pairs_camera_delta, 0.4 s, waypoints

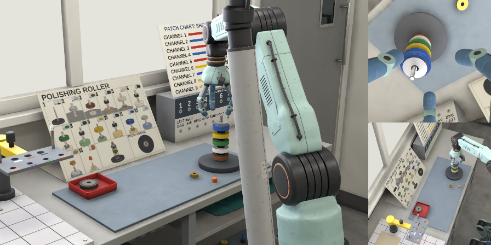R 102 -41 1647, 0 96 29, -93 -11 36, 70, tips 0 -43 146, 37 21 146, -37 21 146. Base. Camera 1457, 0 -96 -29

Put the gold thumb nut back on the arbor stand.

position x=-49 y=+75 z=-37 rotation rx=-0.2 ry=-28.7 rz=-9.0 grip=+1 thumb thumb_x=+0 thumb_y=-1 thumb_z=+0 index index_x=+0 index_y=+1 index_z=+0 middle middle_x=-1 middle_y=+1 middle_z=+0
